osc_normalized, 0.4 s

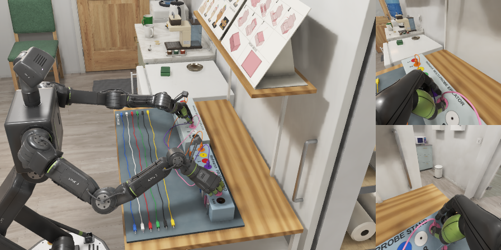R 705 -358 122, 45 35 -83, 62 -78 1, 7, tips 15 31 124, 15 62 125, 7 43 74, -10 39 65, -21 39 59. L 704 136 120, 54 -16 -83, -28 -96 0, 6, tips 15 -31 124, 15 -62 125, 7 -44 74, -10 -40 64, -22 -39 58. Base. Camera 342 -1471 1148, 18 82 -54, 98 -20 2

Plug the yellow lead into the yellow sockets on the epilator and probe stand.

[-0.121, -0.076, 0.199, -0.243, 0.124, 0.151, 0.84, 0.000, 0.000, 0.000, 0.000, 0.000, 0.000, 0.000, -0.001, 0.007, 0.000, 0.006, 0.005, 0.000, 0.000, 0.000, -0.204, 0.114, 0.245, 0.229, 0.166, -0.211, 0.83, 0.000, 0.000, 0.000, 0.000, 0.000, 0.000, 0.000, 0.000, 0.000, 0.001, -0.005, 0.008, 0.000, 0.000, 0.000, 0.000, 0.000, 0.000]
